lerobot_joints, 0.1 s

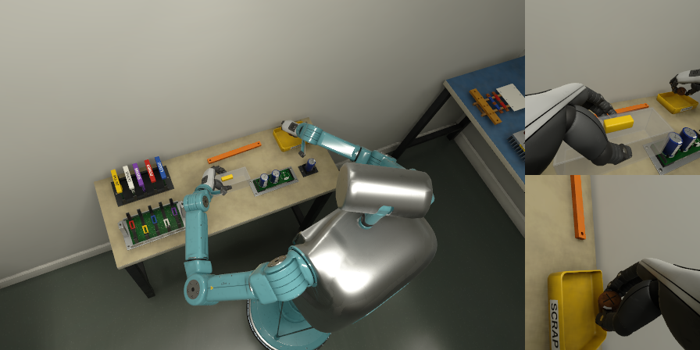R joints 37 28 -44 80 7 -58 9, 585 -266 84, 20 -46 -87, 92 40 0, 26, tips 16 26 124, 24 65 125, 6 68 125. L joints 28 38 -33 96 73 -48 25, 493 132 173, -13 -69 -71, -98 18 1, 50, tips 14 -15 124, 20 -80 125, 3 -80 125. Torso joints 419. Base. Camera -59 519 1536, 32 -34 -88, -55 -83 11
{"right_j1.pos": 36.9, "right_j2.pos": 27.7, "right_j3.pos": -44.3, "right_j4.pos": 80.4, "right_j5.pos": 6.8, "right_j6.pos": -57.9, "right_j7.pos": 9.0, "right_grip.pos": 27, "right_thumb_x.pos": 15.8, "right_thumb_y.pos": 25.8, "right_thumb_z.pos": 124.0, "right_index_x.pos": 24.1, "right_index_y.pos": 64.7, "right_index_z.pos": 125.2, "right_middle_x.pos": 5.9, "right_middle_y.pos": 68.2, "right_middle_z.pos": 124.9, "left_j1.pos": 28.0, "left_j2.pos": 38.4, "left_j3.pos": -32.7, "left_j4.pos": 95.9, "left_j5.pos": 72.6, "left_j6.pos": -47.7, "left_j7.pos": 25.3, "left_grip.pos": 52, "left_thumb_x.pos": 13.8, "left_thumb_y.pos": -15.4, "left_thumb_z.pos": 124.3, "left_index_x.pos": 20.1, "left_index_y.pos": -79.7, "left_index_z.pos": 125.1, "left_middle_x.pos": 3.4, "left_middle_y.pos": -80.3, "left_middle_z.pos": 125.2, "t1.pos": 419.2, "forward.pos": 0.0, "left.pos": 0.0, "turn_left.pos": 0.0}

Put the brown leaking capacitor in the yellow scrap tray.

{"right_j1.pos": 36.5, "right_j2.pos": 27.6, "right_j3.pos": -44.3, "right_j4.pos": 80.0, "right_j5.pos": 6.4, "right_j6.pos": -57.3, "right_j7.pos": 9.3, "right_grip.pos": 11, "right_thumb_x.pos": 19.0, "right_thumb_y.pos": 60.0, "right_thumb_z.pos": 110.1, "right_index_x.pos": 21.0, "right_index_y.pos": 46.3, "right_index_z.pos": 118.6, "right_middle_x.pos": 5.6, "right_middle_y.pos": 50.2, "right_middle_z.pos": 117.3, "left_j1.pos": 28.0, "left_j2.pos": 38.4, "left_j3.pos": -32.7, "left_j4.pos": 96.0, "left_j5.pos": 72.6, "left_j6.pos": -47.7, "left_j7.pos": 25.3, "left_grip.pos": 36, "left_thumb_x.pos": 17.0, "left_thumb_y.pos": -53.4, "left_thumb_z.pos": 113.4, "left_index_x.pos": 20.0, "left_index_y.pos": -53.4, "left_index_z.pos": 119.1, "left_middle_x.pos": 4.3, "left_middle_y.pos": -66.1, "left_middle_z.pos": 122.2, "t1.pos": 419.3, "forward.pos": 0.0, "left.pos": 0.2, "turn_left.pos": 0.0}
